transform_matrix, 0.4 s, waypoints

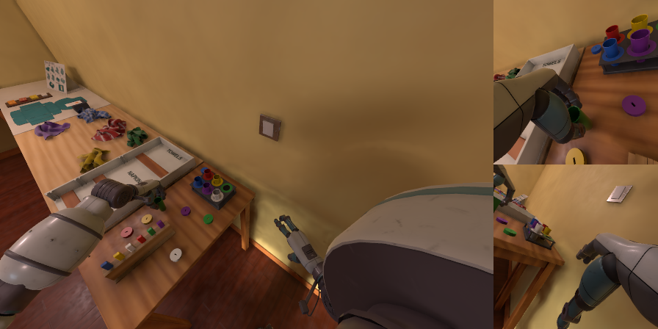R 279 -308 73, 57 -10 -82, 80 -14 58, 119, tips 21 -14 152, 30 130 154, 6 130 154. L 726 89 70, 0 0 -100, -85 53 0, 31, tips 22 -30 153, 34 -81 155, 9 -82 155. Camera 135 -43 742, 61 -37 -70, -52 -85 0
right matrix: 0.173 0.804 0.569 0.279 0.985 -0.143 -0.097 -0.308 0.003 0.578 -0.816 0.073; gripper: 0.119; thumb: 0.021 -0.014 0.152; index: 0.030 0.130 0.154; middle: 0.006 0.130 0.154
left matrix: -0.533 -0.846 -0.005 0.726 -0.846 0.533 0.001 0.089 0.001 0.005 -1.000 0.070; gripper: 0.031; thumb: 0.022 -0.030 0.153; index: 0.034 -0.081 0.155; middle: 0.009 -0.082 0.155

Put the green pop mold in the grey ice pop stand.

right matrix: 0.172 0.804 0.569 0.279 0.985 -0.142 -0.097 -0.307 0.003 0.578 -0.816 0.073; middle: 0.006 0.130 0.155
left matrix: -0.533 -0.846 -0.005 0.722 -0.846 0.533 0.002 0.076 0.001 0.005 -1.000 0.093; gripper: 0.013; thumb: 0.022 -0.040 0.152; index: 0.033 -0.078 0.153; middle: 0.009 -0.078 0.153
